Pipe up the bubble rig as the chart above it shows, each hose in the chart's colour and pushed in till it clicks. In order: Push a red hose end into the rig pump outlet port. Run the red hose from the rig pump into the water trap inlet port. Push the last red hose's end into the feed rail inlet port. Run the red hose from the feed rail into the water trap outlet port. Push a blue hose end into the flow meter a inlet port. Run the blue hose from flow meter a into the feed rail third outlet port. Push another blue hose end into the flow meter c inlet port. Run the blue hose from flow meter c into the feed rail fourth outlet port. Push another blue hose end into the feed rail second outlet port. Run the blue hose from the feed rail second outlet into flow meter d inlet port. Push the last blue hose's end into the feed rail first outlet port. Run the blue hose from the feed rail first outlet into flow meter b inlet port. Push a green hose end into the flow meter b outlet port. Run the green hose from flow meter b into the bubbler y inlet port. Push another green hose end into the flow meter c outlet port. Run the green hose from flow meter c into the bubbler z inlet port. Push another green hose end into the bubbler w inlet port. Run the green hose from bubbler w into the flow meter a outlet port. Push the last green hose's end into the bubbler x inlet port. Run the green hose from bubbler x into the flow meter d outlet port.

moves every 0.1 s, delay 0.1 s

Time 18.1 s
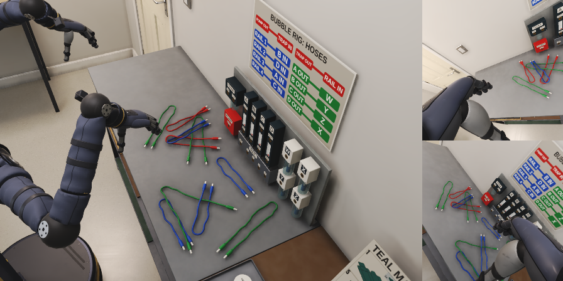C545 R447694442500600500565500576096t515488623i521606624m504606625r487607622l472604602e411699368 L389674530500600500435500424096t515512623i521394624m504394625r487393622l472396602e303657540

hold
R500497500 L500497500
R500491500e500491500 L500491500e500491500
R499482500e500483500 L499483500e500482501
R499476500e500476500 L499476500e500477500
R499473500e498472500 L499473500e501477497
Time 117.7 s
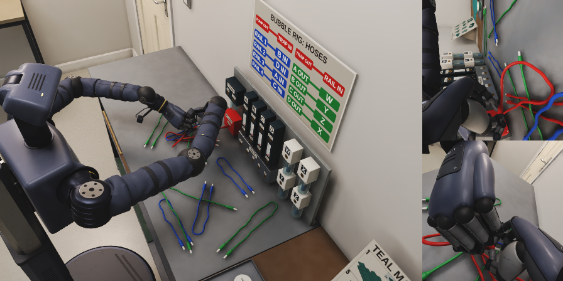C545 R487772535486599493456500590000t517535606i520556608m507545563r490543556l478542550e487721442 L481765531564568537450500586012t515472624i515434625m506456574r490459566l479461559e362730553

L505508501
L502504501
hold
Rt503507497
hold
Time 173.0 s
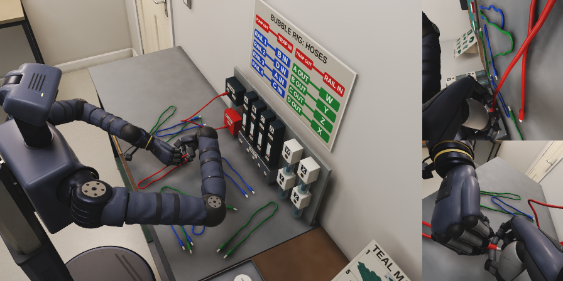C545 R478775497486599493457500590001t517535606i519556608m507545562r489543556l478542551e503727401 L474773494573555541452500587000t515464624i518444625m506455563r490457556l478459551e364751542

Rt502510495i501491495 Lt500504500i498495500
Rt501507497i500494497 Lt500507500i498493501m500499503r500502504l500501502
Lt500505500i499495501m500501506r500501503l500502505
Lm500501504r500502506l500501504
Lm500503505r500500504
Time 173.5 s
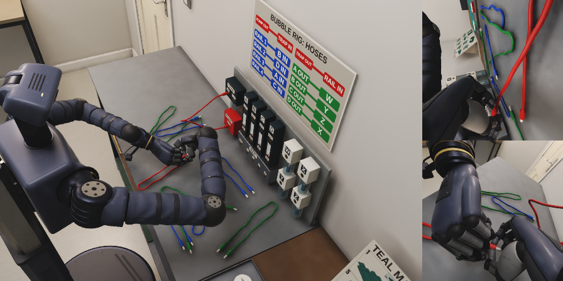C545 R478775497486599493457500590001t518535606i519556608m507545562r489543556l478542551e503727401 L474773494573554541452500587012t515472624i515435626m506456568r490459560l478460555e364751542

Lm500501505r500500504l501500502
Lm500500505r500500502
Lm500500502r500500502l500500502
Lt500499500m500499501r500500502l500500502
L499499500
L496493499r500501501
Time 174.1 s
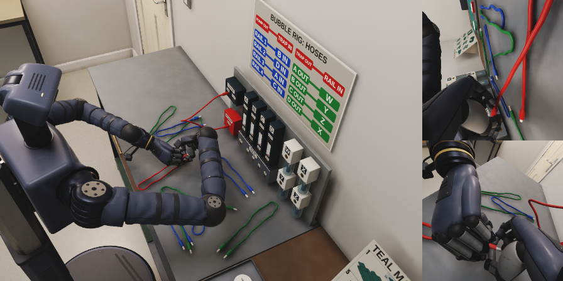C545 R478775497486599493457500590001t518535606i519556608m507545562r489543556l478542551e503727401 L474773494573554541452500587011t516472624i515435626m507456574r490459565l478460559e364751542

L492487497l501501501
L485484499
L481484501
L483488503
L488492502
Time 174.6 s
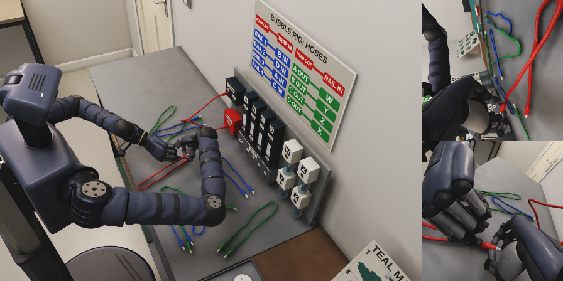C545 R478775497486599493457500590001t518535606i519556608m507545562r489543556l478542551e503727401 L467766493574554541452500588011t516472624i515435626m507456574r490460566l479461560e360749544

hold
L499499501
L500500500
hold
hold
L504502499
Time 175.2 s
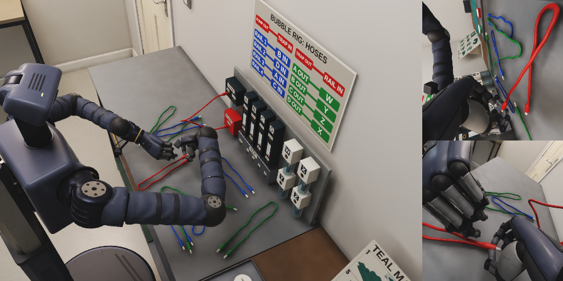C545 R478775497486599493457500590001t518535606i519556608m507545562r489543556l478542551e503727401 L465765494573554541452500587011t516472624i515435626m507456574r490460566l479461560e358748545

L508505499
L513509498500501500500
L516512498500502500500
L515513499
L511513501
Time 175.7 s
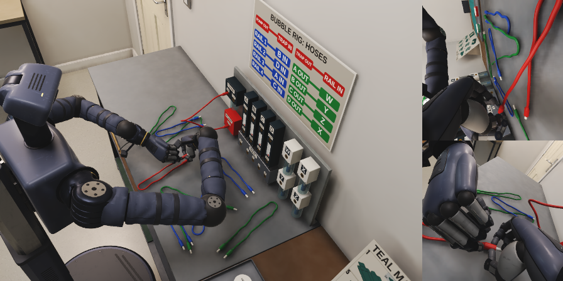C545 R478775497486599493457500590001t518535606i519556608m507545562r489543556l478542551e503727401 L471769493574554540453500588011t516472624i515435626m507456574r490460566l479461560e362749544

L507510502
L503506501
L501503500
L500501500
hold
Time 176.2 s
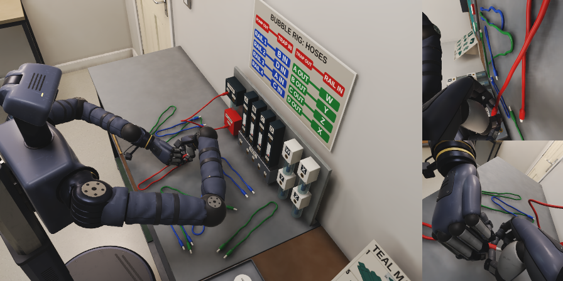C545 R478775497486599493457500590001t518535606i519556608m507545562r489543556l478542551e503727401 L473773494574554539453500588011t516472624i515435626m507456574r490460566l479461560e363751543

hold
Lt499495500i500506500
L500499500
Lt500495500i501507500
L500499500t500495500i501507500
Lt500495500
Lt499498499
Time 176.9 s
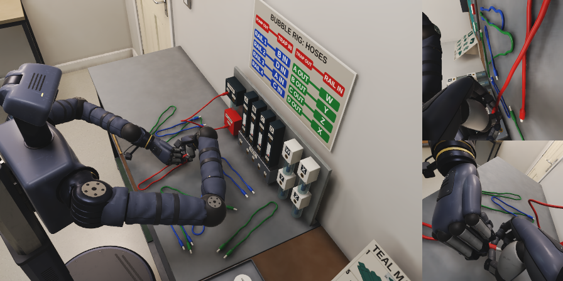C545 R478775497486599493457500590001t518535606i519556608m507545562r489543556l478542551e503727401 L473773494574554539453500588003t516467625i516441627m507456574r490460566l479461560e363750543

Lt500494498i501508497m500500499r500500499l500500499
Lt500490496i502512495m500500497r500500497l500500497
Lt500488496i502513495l501500497
Lt500493498i502510497m500500497r500500497l501499497
Lt499496499i501507498m500500497r500500497l501499497
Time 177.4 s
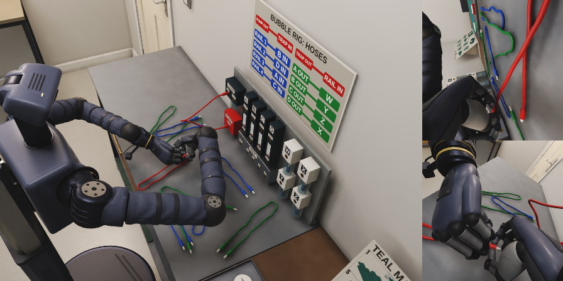C545 R478775497486599493457500590001t518535606i519556608m507545562r489543556l478542551e503727401 L473773494574554539453500588001t516465624i516442626m507456571r490460563l479461557e363750543

Lm500500497r500500497
Lt499496499m500500497r500499498l500499499
hold
hold
Lt499492498i501512496
Lt500488496i503515494m500500499r499499498l500500499
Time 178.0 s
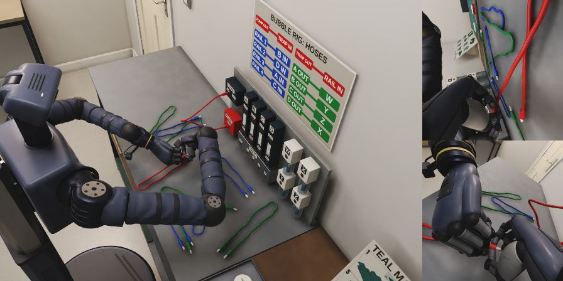C545 R478775497486599493457500590001t518535606i519556608m507545562r489543556l478542551e503727401 L473773494574554539453500588001t516465624i516442626m507456567r490459560l479459554e363750543

Ri502492496 Li503516494m500499498l500500498
Rt500506498i501493496 Lt500488496m500500497r500499498
Rt500506497i501493496 Lt499487496m500500497r500499498l500499498
Lt500487496m500500498r500499498
Rt500505498i501495497 Lt500486495i502516494
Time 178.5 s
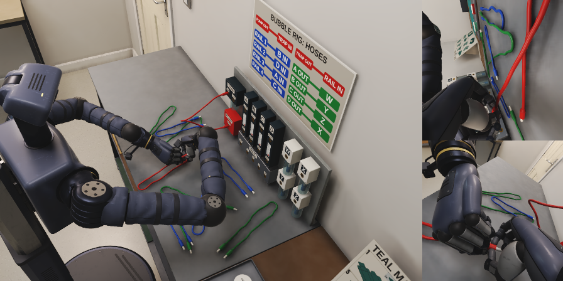C545 R478775497486599493457500590001t518535606i519556608m507545562r489543556l478542551e503727401 L473773494574554539453500588000t516465624i517444626m507456564r490458558l478459552e363750543

Rt500502499i500498499 Lr500499499
Rt500499500i500501500 Lt501485495i503517494
Rt500498500i500502500 Lt501484494i503517493
Rt500497500i500503500 Lt501483494i502518493
Rt500495501i499504500
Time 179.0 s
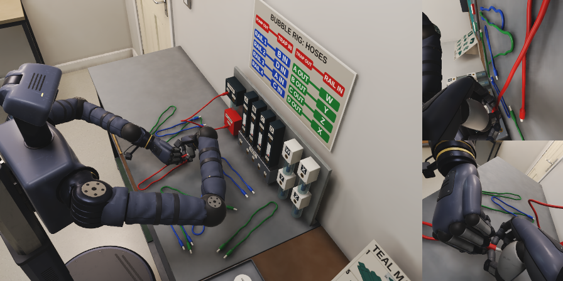C545 R478775497486599493457500590003t518533607i518558608m507545562r489543556l478542551e503727401 L473773494574554539453500588000t516465624i517444626m507455563r490457556l478458551e363750543

Rt500492502i499508500m500499505r500498503l501498504 Lt502482494
Rt499492502i499507500m500499506r500499503l500499503 Li503518492
Rt499494500i500504500m500500506r500498506l501498505 Li504519492
Rt499500499m500500506r500500504l500499503 Lt503481493
Rt500503499i500499500m500499505r500500504l500500503 Lt502487496i501513495
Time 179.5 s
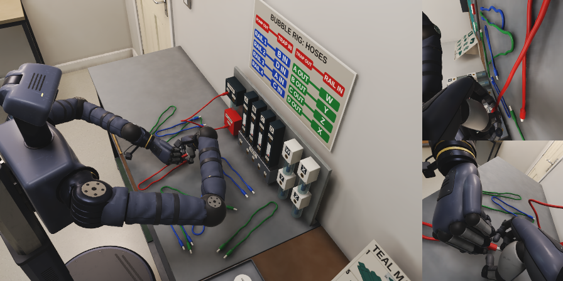C545 R478775497486599493457501590016t517524607i517566608m507544568r490541560l478540554e503727401 L474772494574554539453500588000t515465624i518445626m507455563r490457556l478458551e363750543

Rt500504499m500499504r500500502l500500503 Lt504489496i493512494
R500499500r500500502l501500502 Lt502493498i495506498
R502493501t500501500r500500502 Lt504492497i500509496
R504486501l501500501 Lt503502502i499497502m499501511r500503510l501503508
R506477501r500499501 Lt504500502i500499501
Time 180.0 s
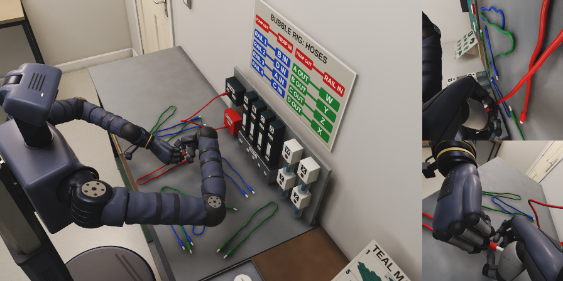C545 R478774497486599493457500590012t517528606i517566608m507543574r490541565l478539559e503727401 L474773494574554539453500588000t511459622i517451624m507455563r490457556l478458551e363750543

R508471498 Lt504499502i500501501
R510471492 Lt502496500i500504499
R509475486e504486487 L500501500t502494500
R507482486 L499505502t502494499i501504499
R504488490 L498510506500499501500t502487496i502511496m501500498r500500498l500499498
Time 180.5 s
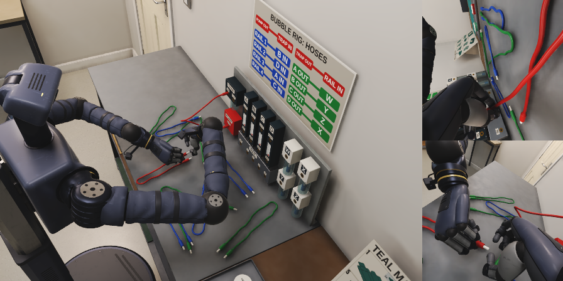C545 R482761494486599493457500590012t517528606i517566608m507543574r490540566l479539559e505721398 L474773494574554539453500588000t514460625i517450625m506456574r490460566l479461559e363750543

R502495495 L496516514499498502500t503485494i503514494m501500497r500500497l501500497
L495518521498497503500m500500497r500500497l501500497
L493513527497495504500m500500497r500500497l501499497
L492505531497494505500i498512495m500500497r500500497l500500498
L492500533497494505500m500500497r500500497l500500498
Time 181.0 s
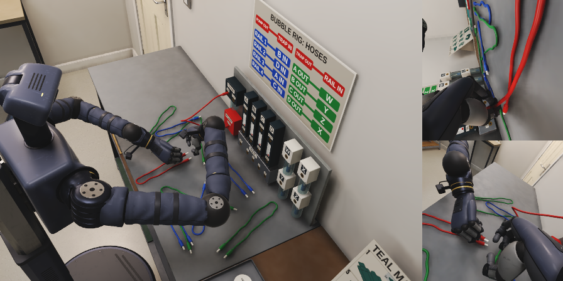C545 R484758492486599493457500590012t517528606i517566608m507543574r490540566l479539559e505719396 L471780502570559541449500586000t515458624i522452625m506456570r490460562l479461556e358750544

L492499532497495505500t502487495m500500497r500500497l500500498
L492499531497495504500m500500497l500499498e489481511
L493499529498495504500m500500497r500499498
L494499521498496503500m500500497r500499498l500499499
L496500513498498502500m500499498l500499499
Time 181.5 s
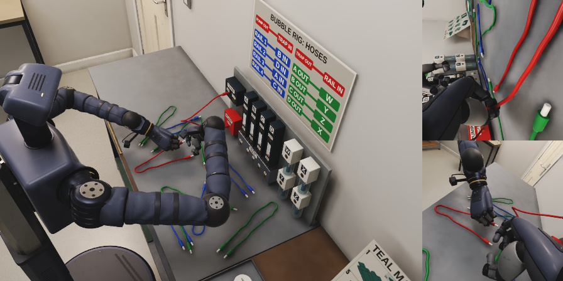C545 R484758492486599493457500590012t517528606i517566608m507543574r490540566l479539559e505719396 L466780519560566545441500580000t514458624i520451625m506456565r490460558l479460552e352741550

L498500507499499501500r499499499
Lm500499499l500499499
Lr500499499
Lr500499499
Lr500498499
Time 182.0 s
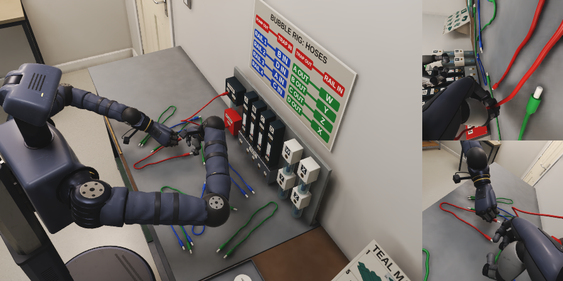C545 R484758492486599493457500590012t517528606i517566608m507543574r490540566l479539559e505719396 L465780523558568545439500579000t514458624i520451625m506455563r490458557l478458551e350739551

hold
hold
L499500497
L498500494500501501500
L497501489499503501500
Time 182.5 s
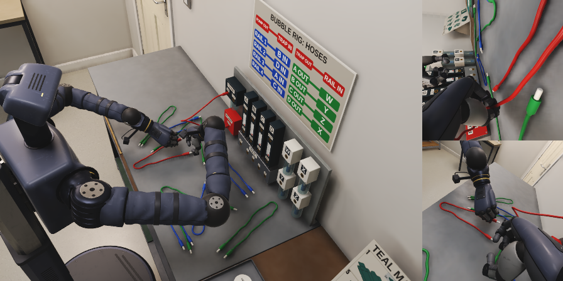C545 R484758492486599493457500590012t517528606i517566608m507543574r490540566l479539559e505719396 L465780522558568544439500579000t514458624i520451625m506455562r490457556l478458551e350739550

L495501485499504501500
L494504483499504502500
L495508485499503502500
L497510490499502501500
L499508496
